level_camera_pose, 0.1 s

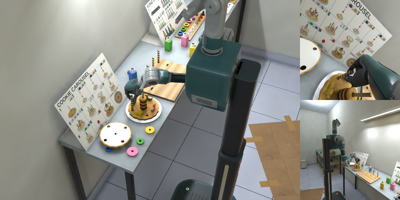R -124 1416 1389, -4 100 3, -89 -5 45, 0, tips 17 38 124, 16 59 125, 6 45 62, -11 43 56, -22 42 51. Base. Camera 1530, -2 72 70, 100 2 0
R469854597496600503411495545000t500500500i500500500m500500500r500500500l500500500 B500500500

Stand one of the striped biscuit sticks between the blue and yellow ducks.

Rt502517494i502484494r500499500l501499500
